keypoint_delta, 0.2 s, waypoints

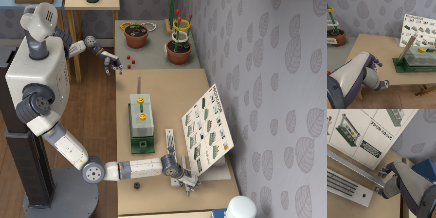R 211 1487 982, 0 100 6, 100 0 7, 37, tips 15 20 124, 24 72 126, 6 73 125, -10 40 66, -21 39 59. L -190 1374 1639, 23 71 -67, -95 0 -32, 33, tips 15 -14 124, 15 -80 125, 6 -44 75, -10 -40 66, -21 -39 60. Camera 2295, 5 71 70, 100 -7 0

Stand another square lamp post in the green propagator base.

R502510500505499500490500500t500503500i500494499m500495500r500500500l500500500 L501500500504500501495500498t500500500i500500500m500500500r500500500l499500499
